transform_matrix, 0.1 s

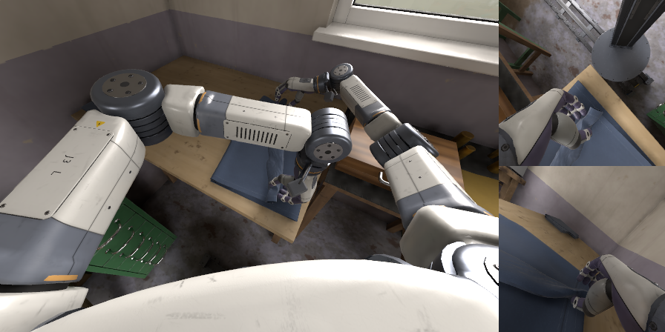R 730 -242 46, 22 42 -88, 41 78 47, 30, tips 14 22 124, 21 67 125, 4 68 125, -12 67 122, -27 69 109. L 336 -123 48, 44 50 -75, 50 56 67, 26, tips 15 -26 125, 21 -66 125, 4 -67 125, -12 -65 121, -28 -67 110. Base. Head -9 54. Camera 122 -11 469, 58 -9 -81, -15 -99 0
right matrix: -0.885 0.413 0.216 0.730 0.466 0.780 0.418 -0.242 0.004 0.471 -0.882 0.046; gripper: 0.030; thumb: 0.014 0.022 0.124; index: 0.021 0.067 0.125; middle: 0.004 0.068 0.125; ring: -0.012 0.067 0.122; little: -0.027 0.069 0.109
left matrix: -0.749 0.497 0.437 0.336 0.662 0.555 0.503 -0.123 0.007 0.666 -0.745 0.048; gripper: 0.026; thumb: 0.015 -0.026 0.125; index: 0.021 -0.066 0.125; middle: 0.004 -0.067 0.125; ring: -0.012 -0.065 0.121; little: -0.028 -0.067 0.110
base: 0.000 0.000 0.000
head: -0.151 0.940

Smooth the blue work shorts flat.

right matrix: -0.885 0.413 0.216 0.729 0.465 0.780 0.419 -0.243 0.005 0.471 -0.882 0.046; gripper: 0.036; thumb: 0.014 0.021 0.124; index: 0.021 0.073 0.125; middle: 0.004 0.074 0.125; ring: -0.012 0.074 0.122; little: -0.028 0.076 0.109
left matrix: -0.749 0.497 0.437 0.334 0.662 0.556 0.503 -0.124 0.007 0.666 -0.746 0.048; gripper: 0.035; thumb: 0.015 -0.021 0.124; index: 0.021 -0.073 0.125; middle: 0.004 -0.073 0.125; ring: -0.012 -0.073 0.121; little: -0.028 -0.075 0.110
head: -0.148 0.940
